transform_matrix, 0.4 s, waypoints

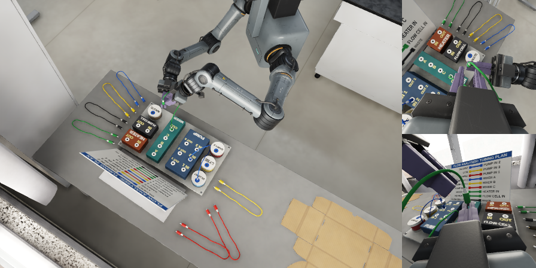R 608 236 924, 40 92 -1, 92 -40 0, 4. L 583 252 984, 53 -22 -82, -40 -92 0, 24. Base. Camera 678 1012 2249, -14 -40 -91, -97 24 4
right matrix: 0.001 0.918 0.397 0.608 0.005 -0.397 0.918 0.236 1.000 0.001 -0.005 0.924; gripper: 0.004
left matrix: 0.750 -0.397 0.529 0.583 -0.328 -0.918 -0.224 0.252 0.574 -0.005 -0.819 0.984; gripper: 0.024
base: 0.000 0.000 0.000

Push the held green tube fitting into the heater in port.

right matrix: 0.001 0.918 0.396 0.608 0.005 -0.396 0.918 0.236 1.000 0.002 -0.005 0.924; gripper: 0.000
left matrix: 0.750 -0.399 0.527 0.599 -0.325 -0.917 -0.232 0.245 0.576 0.002 -0.817 0.961
